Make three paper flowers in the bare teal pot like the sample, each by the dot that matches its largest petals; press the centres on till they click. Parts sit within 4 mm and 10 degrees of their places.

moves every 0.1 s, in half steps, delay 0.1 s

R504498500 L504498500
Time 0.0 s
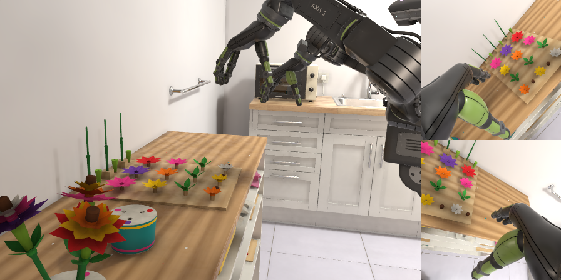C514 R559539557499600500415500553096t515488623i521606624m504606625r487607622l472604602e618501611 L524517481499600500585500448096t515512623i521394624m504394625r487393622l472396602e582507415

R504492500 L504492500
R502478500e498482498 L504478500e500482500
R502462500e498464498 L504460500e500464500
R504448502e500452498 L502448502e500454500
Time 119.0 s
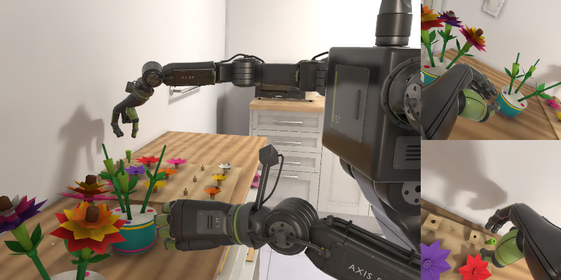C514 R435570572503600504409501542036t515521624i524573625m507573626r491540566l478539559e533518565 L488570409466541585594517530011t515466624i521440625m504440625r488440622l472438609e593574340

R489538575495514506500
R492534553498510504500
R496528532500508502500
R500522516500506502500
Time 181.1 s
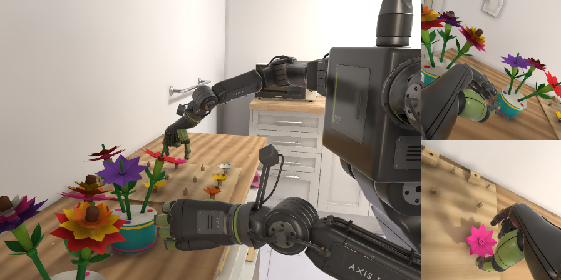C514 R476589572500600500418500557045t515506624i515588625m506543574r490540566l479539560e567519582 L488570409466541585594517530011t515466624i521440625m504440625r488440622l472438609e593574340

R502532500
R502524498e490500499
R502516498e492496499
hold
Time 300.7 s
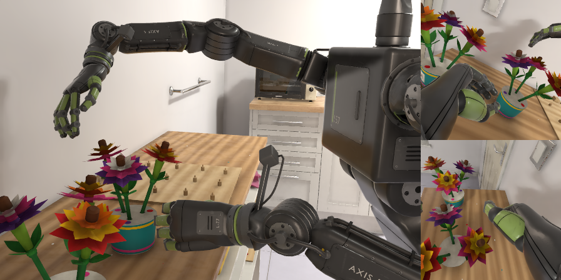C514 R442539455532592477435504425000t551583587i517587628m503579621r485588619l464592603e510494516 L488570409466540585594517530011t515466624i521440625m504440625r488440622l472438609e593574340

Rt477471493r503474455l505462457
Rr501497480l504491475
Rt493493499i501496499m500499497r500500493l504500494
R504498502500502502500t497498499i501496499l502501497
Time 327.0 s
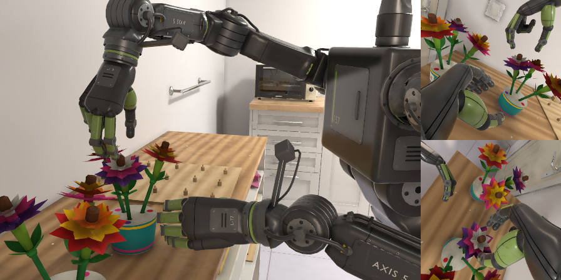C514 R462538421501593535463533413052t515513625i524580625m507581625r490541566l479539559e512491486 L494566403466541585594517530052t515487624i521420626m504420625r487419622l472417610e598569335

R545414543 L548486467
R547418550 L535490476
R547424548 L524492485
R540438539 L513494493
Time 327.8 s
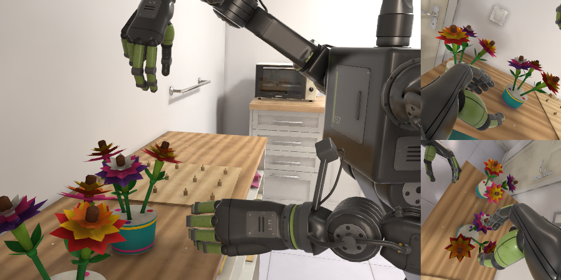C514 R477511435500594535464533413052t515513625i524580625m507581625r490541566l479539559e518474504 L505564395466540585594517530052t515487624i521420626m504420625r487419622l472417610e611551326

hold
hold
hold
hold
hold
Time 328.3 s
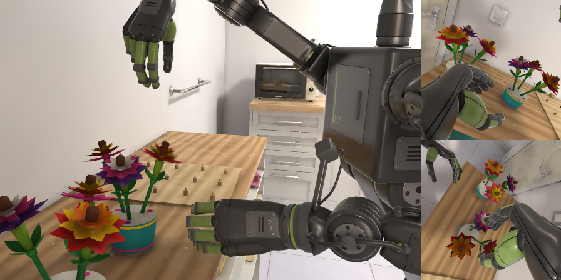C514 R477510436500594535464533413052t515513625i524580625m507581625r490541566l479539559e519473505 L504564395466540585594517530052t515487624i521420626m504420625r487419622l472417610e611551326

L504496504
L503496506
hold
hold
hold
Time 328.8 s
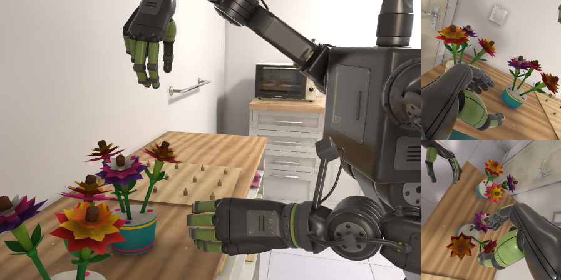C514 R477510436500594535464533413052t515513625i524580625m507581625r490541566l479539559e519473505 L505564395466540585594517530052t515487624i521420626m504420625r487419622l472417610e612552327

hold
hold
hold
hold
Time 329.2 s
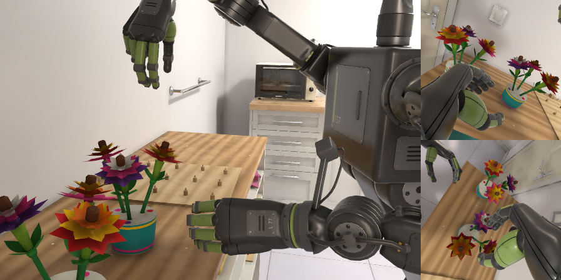C514 R477510436500594535464533413052t515513625i524580625m507581625r490541566l479539559e519473505 L505564395466540585594517530052t515487624i521420626m504420625r487419622l472417610e612551327

hold
hold
hold
hold
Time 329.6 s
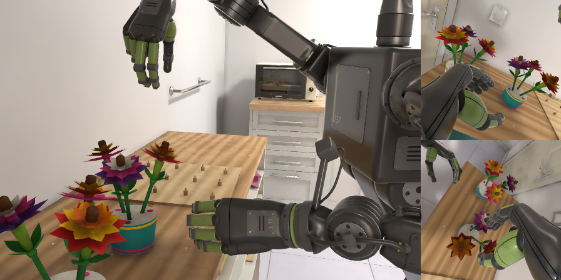C514 R477510436500594535464533413052t515513625i524580625m507581625r490541566l479539559e519473505 L505564395466540585594517530052t515487624i521420626m504420625r487419622l472417610e612551327

done
